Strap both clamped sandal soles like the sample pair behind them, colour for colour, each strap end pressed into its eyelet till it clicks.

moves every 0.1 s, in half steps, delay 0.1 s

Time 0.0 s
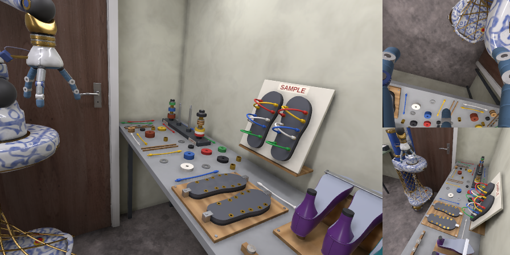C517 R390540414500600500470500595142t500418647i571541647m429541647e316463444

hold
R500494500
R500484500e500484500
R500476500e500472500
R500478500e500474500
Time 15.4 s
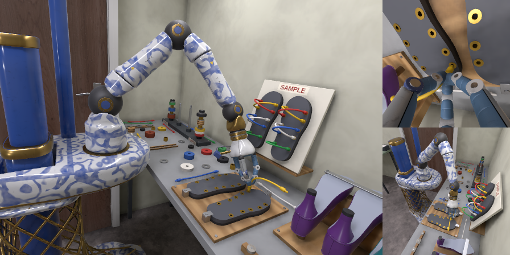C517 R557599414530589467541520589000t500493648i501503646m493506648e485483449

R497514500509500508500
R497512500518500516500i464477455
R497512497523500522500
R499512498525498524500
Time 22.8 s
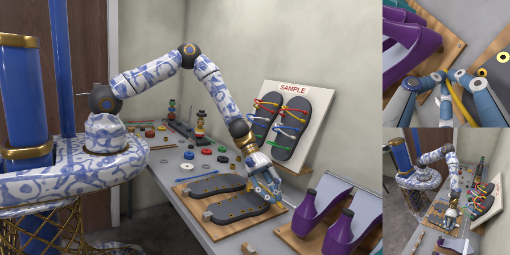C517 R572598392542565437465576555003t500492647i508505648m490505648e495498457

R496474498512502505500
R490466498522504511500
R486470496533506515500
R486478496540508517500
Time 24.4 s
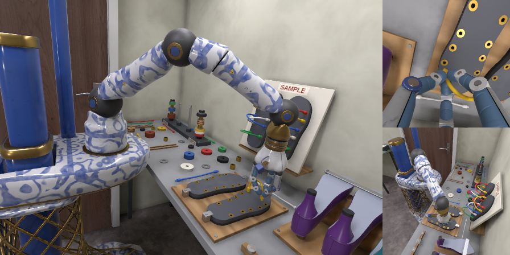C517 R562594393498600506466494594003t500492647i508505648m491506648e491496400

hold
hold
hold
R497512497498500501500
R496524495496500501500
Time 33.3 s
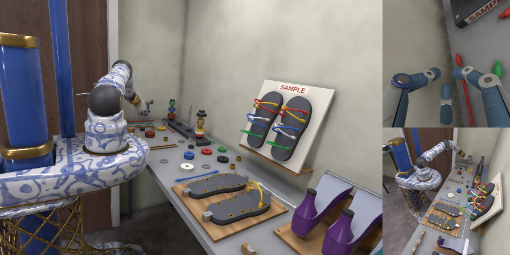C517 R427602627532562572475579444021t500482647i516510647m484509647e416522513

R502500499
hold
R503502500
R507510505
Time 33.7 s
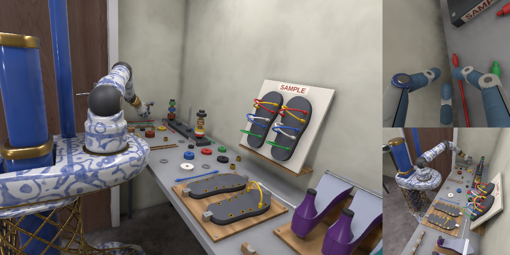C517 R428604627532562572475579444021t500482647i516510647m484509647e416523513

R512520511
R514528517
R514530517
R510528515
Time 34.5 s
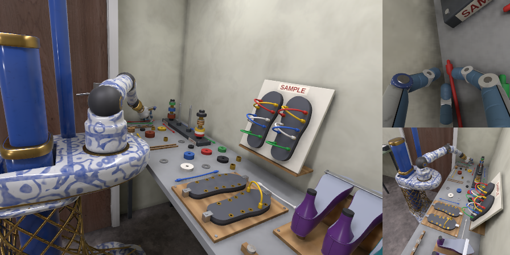C517 R431612631533562572475579444020t500482647i516509646m484509646e419535515

hold
Rt500506499i496499500m504498500
R500504500
Rt500506500i496498500m504498500
R500504500t500504500i496499500m504498500
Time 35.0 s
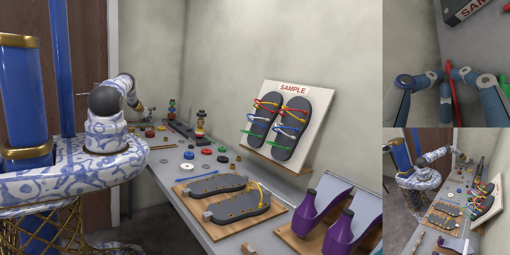C517 R431612631532562572475579444012t500487646i513506646m487506646e419535515

Rt500504500i496499500m504499500
R502504499t500505500i496499500m504499500
Rt500505500i495499500m505499500
R499498498t500505500i495499500m505499500
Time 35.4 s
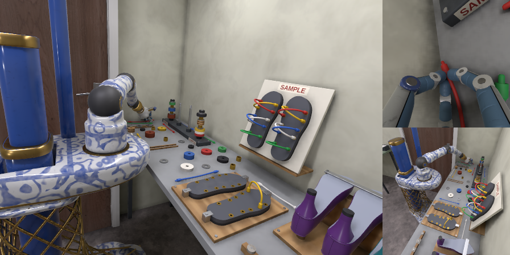C517 R431613631532562572475579444004t500492647i511504646m490504647e419535515

R495474491t500505500i494499500m506499500
R491444479t500506499i493498499m506498499
R485416463t500506499i492497498m507496498
R479404452i491496498m509496498
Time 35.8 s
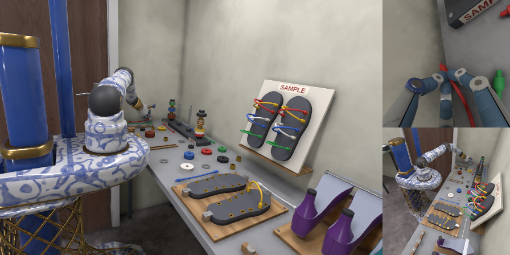C517 R430606629532561572475579444001t500495648i510504649m491505649e418528514

R483402447t500504498i493497497m506497497
R485402440t500514493i482491489m518490489
R503414428t500526483i467482473m533482473
R518430415t500535471i457477454m543476454
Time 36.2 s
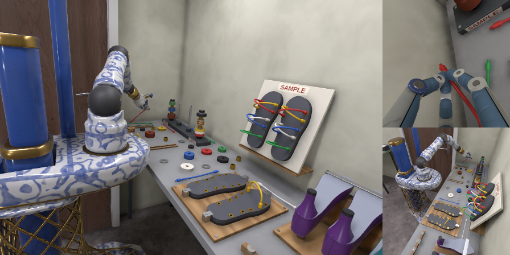C517 R427586617532561572475579444000t500497648i508504649m492504649e414505506

R536450408t500537468i455475449m544475449
R545466404497502500500
R552480403496508501500
R553488407496518501500e506452451
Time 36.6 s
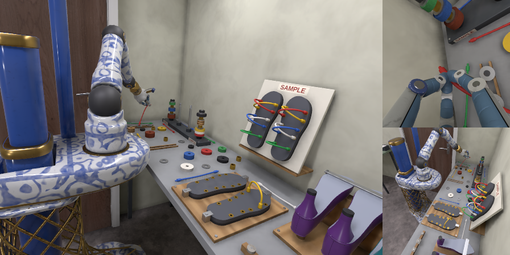C517 R434576598533562572474579444000t500499647i507505649m493505649e414486493

R553492416493532504500
R548494422491544505500
R548496422489550506500
R546498424488548507500
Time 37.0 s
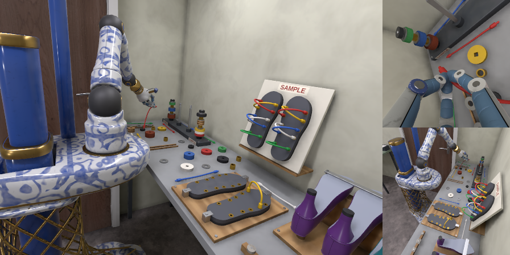C517 R445575581546565560459576449000t500499647i507505649m493505649e415478484

R547498425489548509500
R549498424492550509500
R550498423492552509500
R550498423492552509500
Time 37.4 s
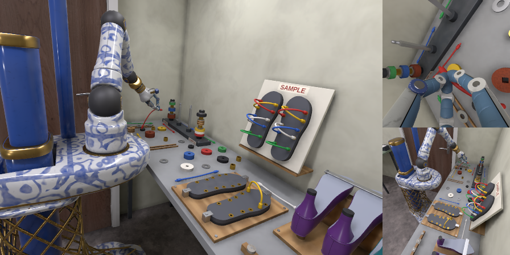C517 R455574564559572538439570462000t500499647i507505649m493505649e418475481

R552498424493550511500
R553498423493550511500
R552498421496550511500
R552500421497550513500
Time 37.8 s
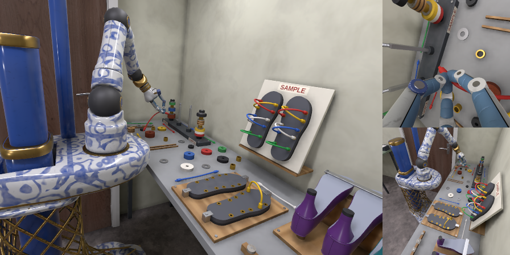C517 R465574548562577514425564484000t500499647i507505649m494505649e422473478

R555498422499550511500
R555498422499548511500
R553498423499548511500
R554498420500550513500
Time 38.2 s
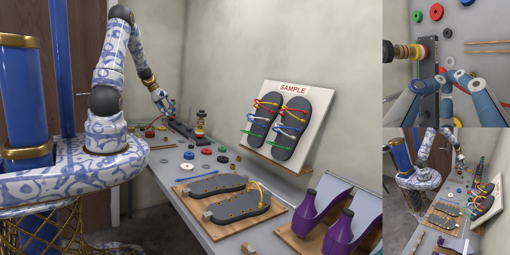C517 R476574531557582493419557511000t500499647i507505649m494505649e428470475

R555498422502550512500
R555498422503548510500e521492485
R552500424503546510500
R552498424505548509500
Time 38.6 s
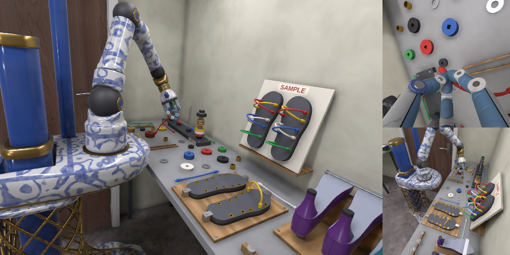C517 R486574514544587477423550540000t500499647i507505649m494505649e433468471

R553498426505548509500
R552498424506548508500
R550500425506548508500
R549498427509548508500
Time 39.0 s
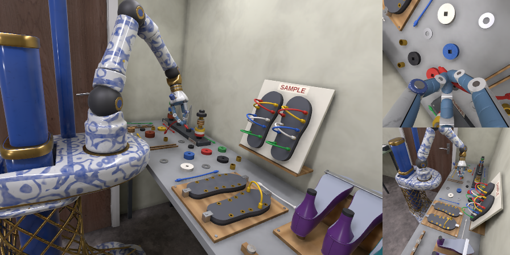C517 R496574498529590468439543566000t500499647i507505649m494505649e439467467

R550498428511548507500
R548498430509548505500
R547500431508548504500t500535470
R547500431508548504500
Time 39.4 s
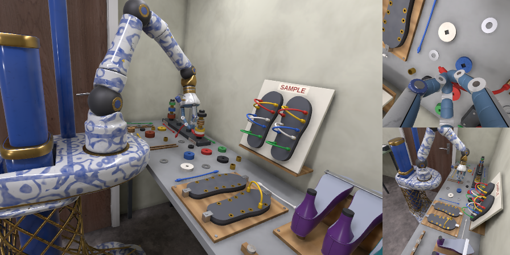C517 R506574483513594467464535586000t500499646i507505649m494505649e445467463

R545498432510546502500
R542498435511546501500
R541500436511548501500
R540500439510548500500
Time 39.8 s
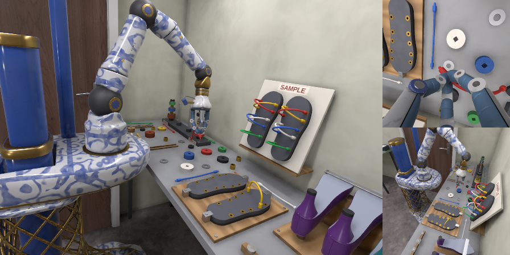C517 R514574469501596472495528596000t500499646i507505649m494506649e452467460

R542500440512548498500e526508491
R537498441510546497500e525508493
R536498442510546497500
R534500444510548497500
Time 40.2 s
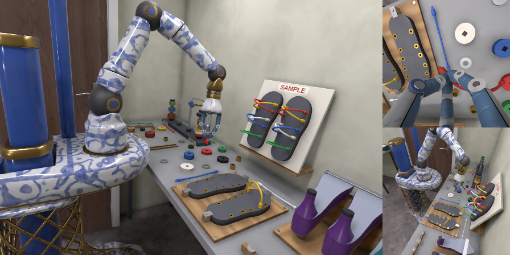C517 R522574457494598481528520594000t500499646i507505649m494506649e458469458

R534500447511548494500
R532500448509548492500
R530500452509546492500
R530500452509546492500
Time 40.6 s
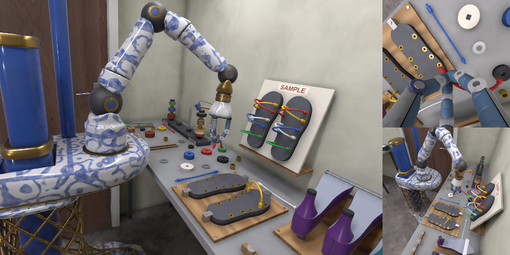C517 R529574447493599490560512579000t500499646i507505649m494506649e463470455

R529500453508548491500
R526502456508548491500
R524502457507548489500
R524502457505546491500
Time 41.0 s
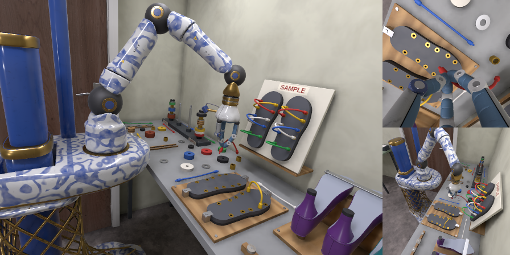C517 R535574437497600498584504555000t500499646i507505649m494506649e467471452

R524502460504546489500
R524502463504548489500
R522504464504548489500e510506502
R521504465501548489500
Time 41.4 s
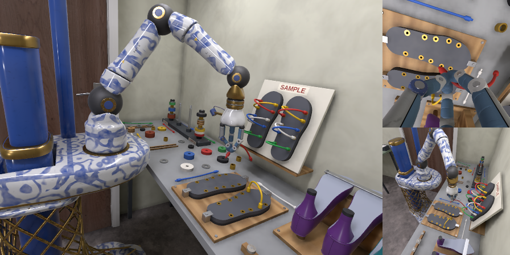C517 R540575429504600501597496523000t500499646i507505649m494506649e470472450

R520506468501546489500
R519506469500546487500
R517506470498548488500
R514506476498544488500
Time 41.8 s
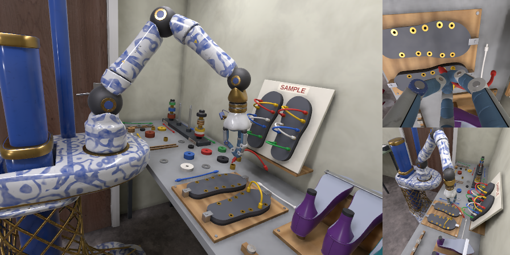C517 R544576422512599499599488489000t500499646i507505649m494506649e472473451

R509504485499528493500
hold
hold
hold
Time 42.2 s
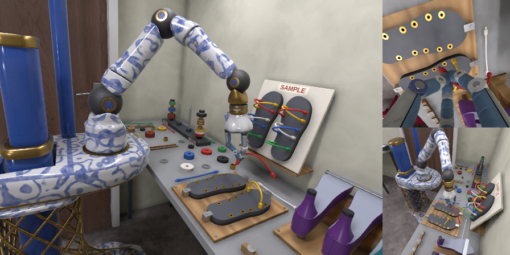C517 R546577419516599496595484473000t500499646i507505649m494506649e473474452

hold
R507508486496516493500
R517518473493530485500
R524540463491524479500
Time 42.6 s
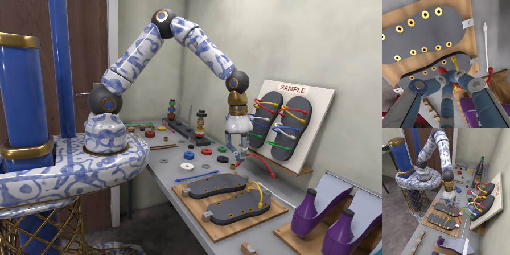C517 R547578418518598493592480466000t500499646i507505649m494506649e473475452

R524560460490510475500
R515566467492502481500
R505558483
R502534496
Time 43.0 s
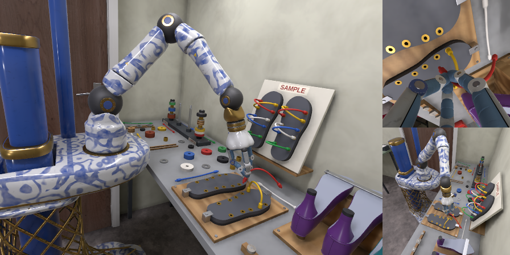C517 R551590410531594486586466461000t500499646i507505649m494506649e478478451

R500512500
hold
hold
R500500500
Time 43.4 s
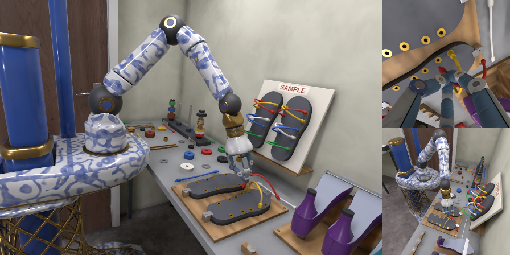C517 R551593410531594486586466461000t500499646i507505649m494506649e480479450

hold
hold
hold
hold
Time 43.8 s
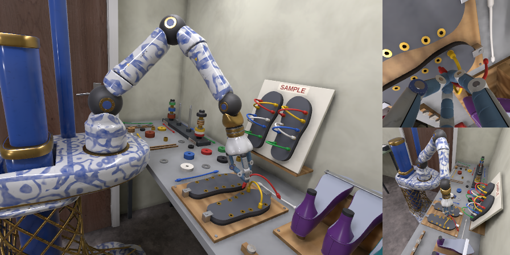C517 R551593410531594486586466461000t500499646i507505649m494506649e480479450

hold
hold
hold
hold
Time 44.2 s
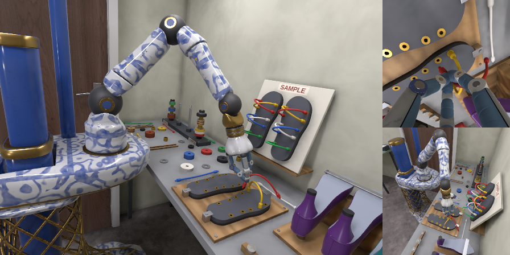C517 R551593410531594486586466461000t500499646i507505649m494506649e480479450

hold
hold
hold
hold
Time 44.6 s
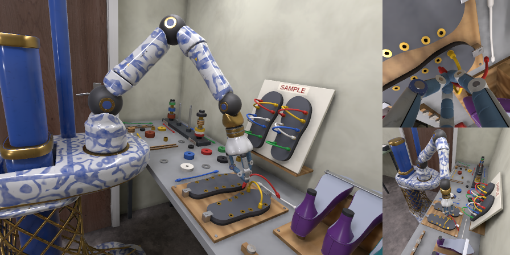C517 R551593410531594486586466461000t500499646i507505649m494506649e480479450

hold
hold
hold
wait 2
R502514499507500496500
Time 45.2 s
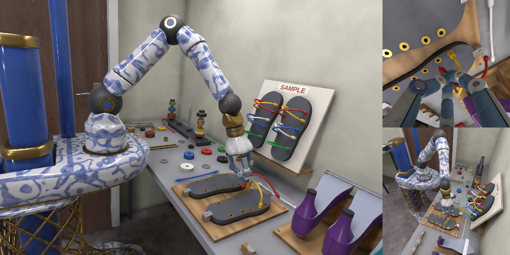C517 R551593410531594486586466461000t500499646i507505649m494506649e480479450

R503526497513498494500
R502524496511498494500
R500516497
R500512500
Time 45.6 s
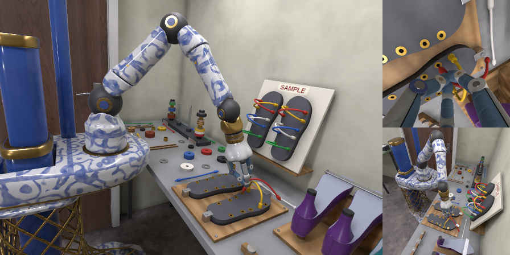C517 R552597410534594492585466459000t500499646i507505649m494506649e482479443

R502512499
R499514498
R496518501501500502500
R494516502503500510500
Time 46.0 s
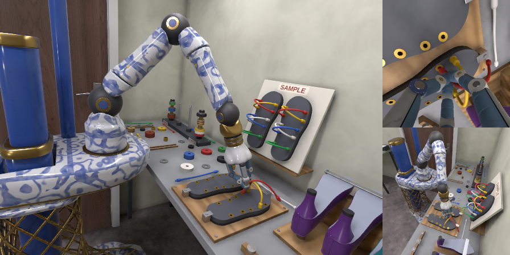C517 R552599410534594492585465460000t500500646i507505649m494506649e483480441

R493512504504500520500e521526535
R491514505506500526500t500533471e524532539
R490512503505500525500
R492512499504500517500
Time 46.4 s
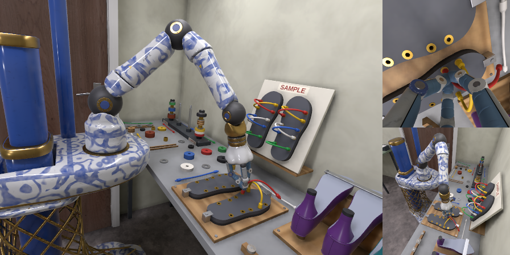C517 R550600411523597495588477459000t500500646i507506649m494507649e486483445

hold
hold
hold
hold
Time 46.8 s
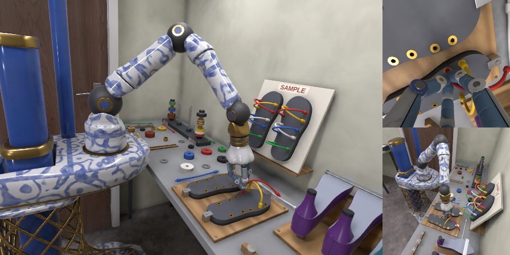C517 R550600410519598496589481458000t500500646i507506649m494507649e487485447

hold
hold
hold
hold
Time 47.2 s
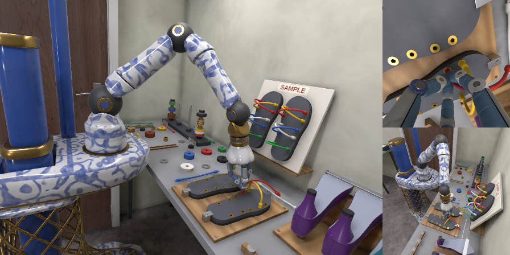C517 R550600410519598496589481458000t500500646i507506649m494507649e487485447

hold
hold
hold
R498504501498500501500t500531473i458474453m541473453
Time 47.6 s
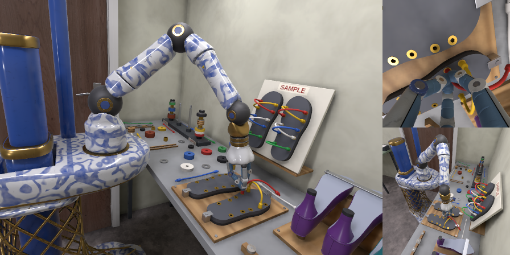C517 R550600410518598496589482458000t500500646i507506649m494507649e487485447

R500500500500500500500t500517486i471481473m528480473
R499500498t500494497i495495492m504494492
R499496498t500483501i508503498m491502498
R503474500500504500500t500483502i509505499m490504499
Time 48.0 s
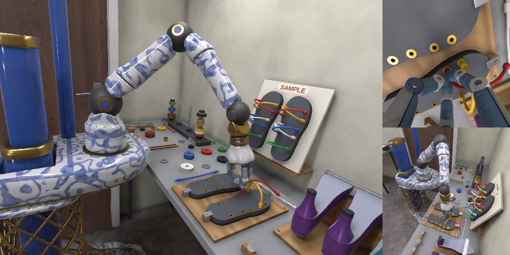C517 R550600410519598496589481458000t500496644i509504647m492505647e487485446

R506448501502510499500t500488503i508507500m491506501
R508446501507528496500t500496501i504504501m496503501
R511458501513544494500i501501500
R510472500518554493500
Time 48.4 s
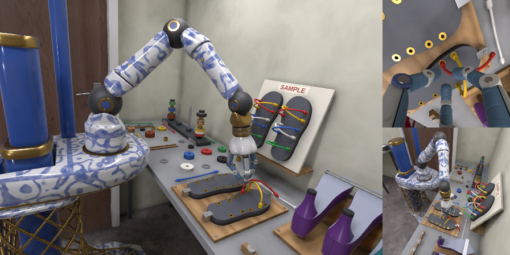C517 R551591411520598497582481446022t500482647i517510647m484509647e484482448

R510478500519558492500i499499500
R507482499519558492500
R506484501519556492500
R503486500521556494500
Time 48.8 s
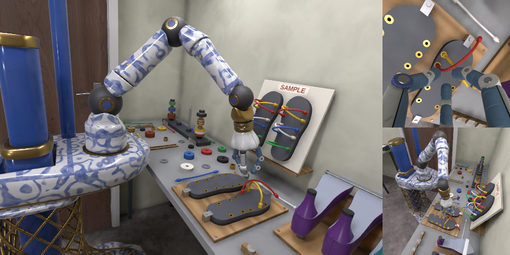C517 R553587411525597500552487416021t500482647i516509647m484509647e482481449

R503488500522556495500
R500490500522556495500e499500508
R500492500522554495500
R500492500523554497500
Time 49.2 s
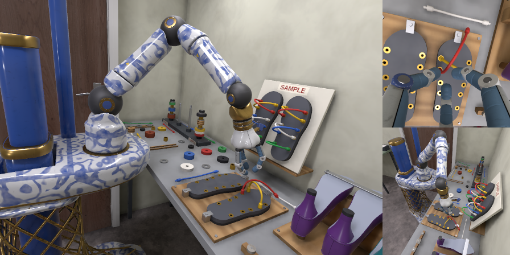C517 R554584411530595504514500401021t500482647i516509647m484509647e481480449

R500494500524554498500
R502494499524554498500
R503496500524554498500
R506498501526554497500
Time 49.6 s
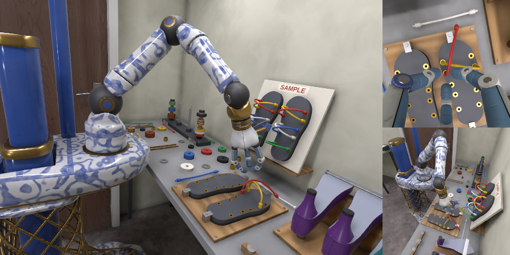C517 R554583411534594508475517405021t500482647i516509647m484509647e481479450

R509500498527554498500
R513502497527554498500
R516504497526552500500
R522508498528552500500
